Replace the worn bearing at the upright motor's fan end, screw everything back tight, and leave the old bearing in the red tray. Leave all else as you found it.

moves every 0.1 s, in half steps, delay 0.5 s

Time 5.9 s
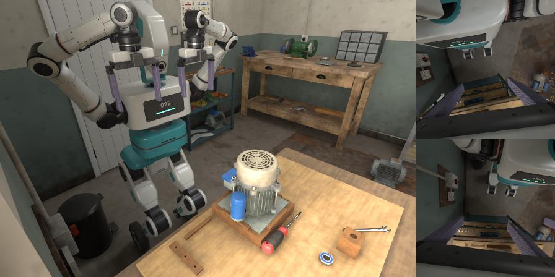C529 R443569439500600500576500565128e374532442 L489575486500600500576500564128e522531550

hold
R500496500 L500496500
R500488500e500488500 L500488500e500488500
R500476500e500474500 L500476500e500474500
R500466500e498464499 L500466500e500464500
R500458500e500460500 L500456500e500460500
R500448500e504456501 L500448500e497458498
R500452500e503458502 L500454500e498458499
R500460500e500460500 L500460500e500460500
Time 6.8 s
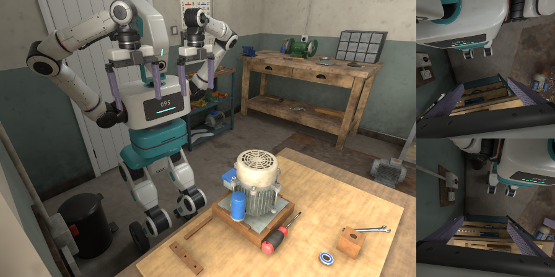C529 R443566439500600500576500565128e374529442 L489572486500600500576500564128e522529550

R500462500e500460500 L500462500e500460500
R500460500e500460500 L500460500e500460500
R500460500e500460500 L500458500e500460500
R500462500e498460499 L500462500e500460500
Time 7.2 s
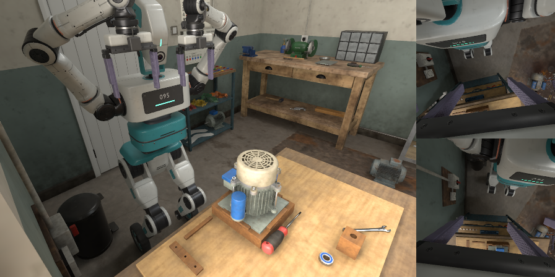C529 R443556439500600500576500565128e374520442 L489562486500600500576500564128e521519550

R500462500e498460499 L500464500e500460500
R500458500e500460500 L500458500e500460500
R500458500e500460500 L500458500e500460500
R500460500e500460500 L500460500e500460500
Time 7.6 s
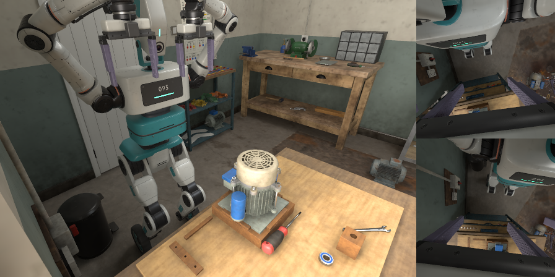C529 R443547439500600500576500565128e374511442 L489553487500600500576500564128e521510550

R500462500e500460500 L500462500e500460500
R500464500e498460499 L500462500e500460500
R500462500e498460499 L500462500e500460500
R500466500e497462498 L500468500e502462501
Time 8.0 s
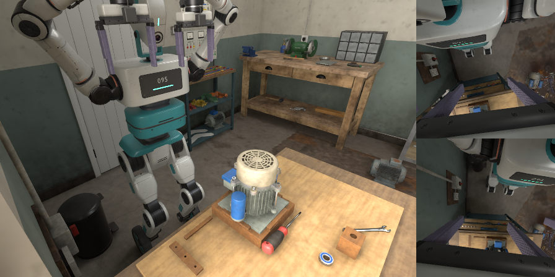C529 R443538439500600500576500565128e375502442 L489544487500600500576500564128e521501550

R500476500e494468498 L500478500e504468501
Re496482499 L500490500e503482500
hold
hold
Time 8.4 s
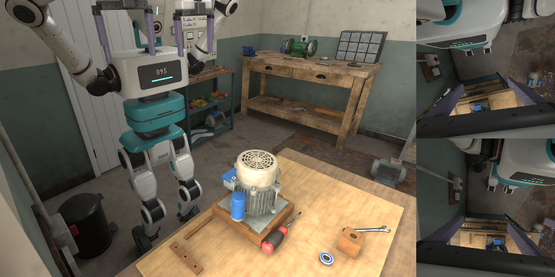C529 R443529439500600500576500565128e374493442 L489535486500600500576500564128e521492550

hold
L500498500
R500498500
E501512
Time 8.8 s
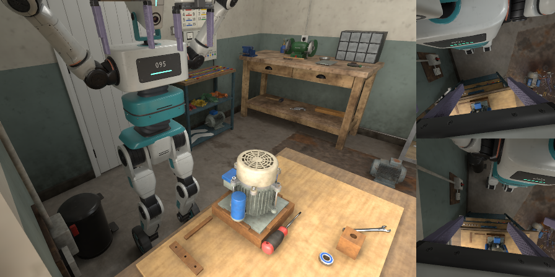C529 R443526439500600500576500565128e374488442 L489532486500600500576500564128e522488550

E504538
E507566
E509582
E508576
E505550
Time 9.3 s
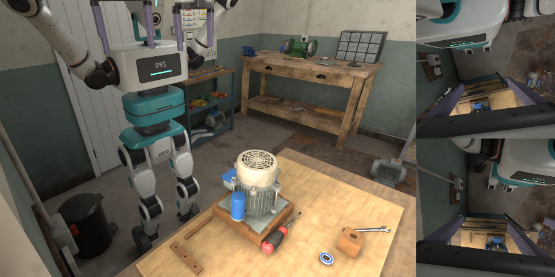C529 R443526439500600500576500565128e374488442 L489532486500600500576500564128e522488550

hold
hold
hold
hold
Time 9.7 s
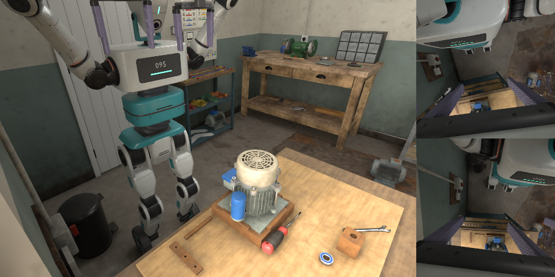C529 R443526439500600500576500565128e374488442 L489532486500600500576500564128e522488550

hold
hold
B501500500
B508500503
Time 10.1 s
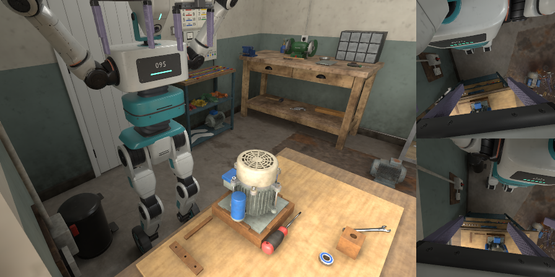C529 R443526439500600500576500565128e374488442 L489532486500600500576500564128e522488550

B520500508
B534500513
B546501516
B554501519
B558501521
B558501521
B554501519
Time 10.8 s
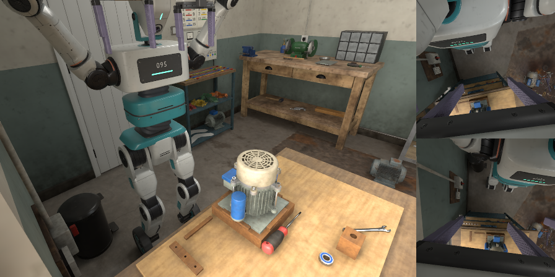C529 R447526435500600500575500566128e381488435 L493532484500600500575500566128e527488546

B546501517
B534501513
B521500508
B508500501
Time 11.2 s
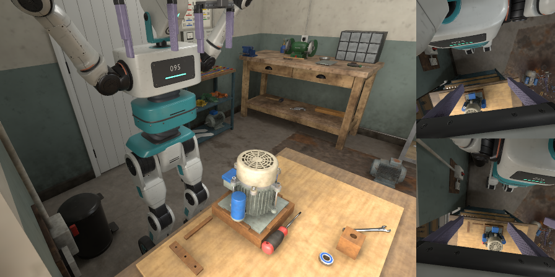C529 R470526418500600500571500570128e404488413 L512532469500600500571500570128e542488533

B507500488
B516500470
B527499454
R504504490 B533498445
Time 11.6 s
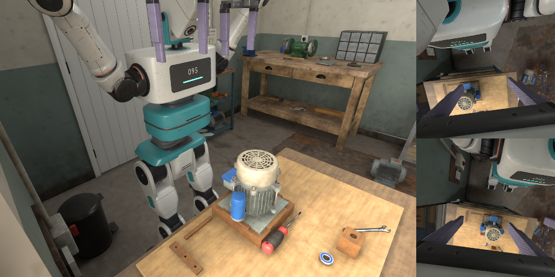C529 R488526406499600500568500574128e420488400 L528532459500600500568500573128e553488526

B533498446
L496498499 B527499455
L498498503 B517500471
hold
